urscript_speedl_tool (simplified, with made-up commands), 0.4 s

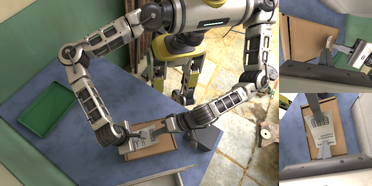R 7 696 125, 41 91 10, 23 0 -97, 0. L 89 678 145, -69 70 -16, -68 -71 -16, 0. Base. Camera 802, 3 90 44, 100 -3 0

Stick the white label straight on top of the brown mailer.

right: speedl(in_tool([0.000, -0.001, 0.054, 0.00, 0.00, 0.00]), a=5)
right: rq_move(254)
left: speedl(in_tool([0.001, -0.069, 0.035, 0.00, 0.00, 0.00]), a=5)
left: rq_move(255)
set_base([0.000, 0.000, 0.000])
